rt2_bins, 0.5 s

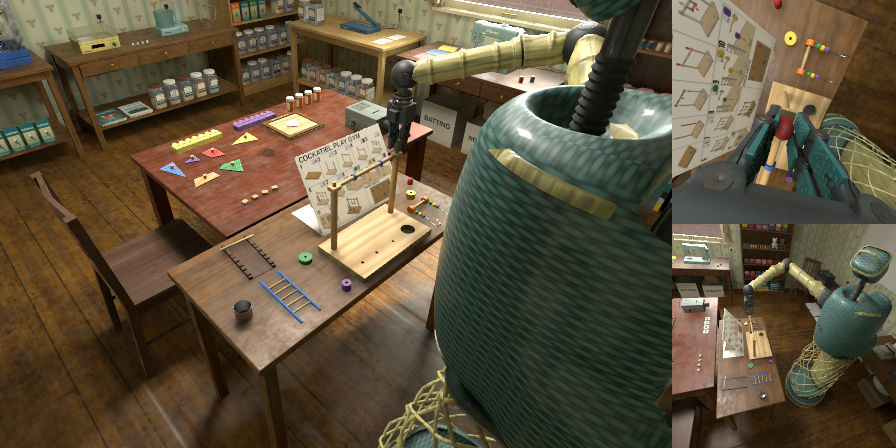R 685 -439 319, 0 0 -100, -100 -1 0, 20. Base. Camera -87 604 977, 56 -55 -62, -70 -72 0

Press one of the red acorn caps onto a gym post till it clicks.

0 128 128 116 128 128 128 252 128 128 128
